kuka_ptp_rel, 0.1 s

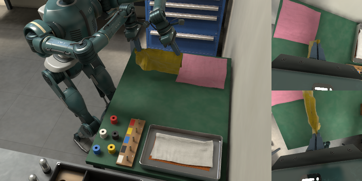R joints 98 -2 -80 93 83 -99 69, 397 105 184, 27 3 -96, 41 -91 9, 3. L joints 102 37 -92 96 -109 86 -96, 578 185 187, 49 14 -86, 41 -91 9, 2. Torso joints 331. Base. Camera 1178 -810 1076, -48 53 -70, 78 63 -6

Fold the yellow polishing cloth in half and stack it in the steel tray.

R: PTP_REL {A1 0.00, A2 -0.06, A3 -0.01, A4 -0.07, A5 0.00, A6 0.00, A7 -0.01}
R: GRIP(0.0)
L: GRIP(0.0)
SET_base({forward 12.4, left -15.3, turn_left -0.04})
